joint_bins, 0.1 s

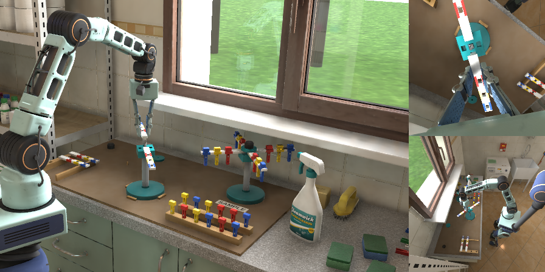R joints -15 24 6 90 -2 67 -45, 510 171 1133, -1 1 -100, -92 40 1, 19. Torso joints 430. Base. Camera -347 -1251 1695, 59 74 -33, 79 -61 4

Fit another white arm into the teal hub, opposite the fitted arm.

128 129 128 129 128 126 128 1 128 128 128 128
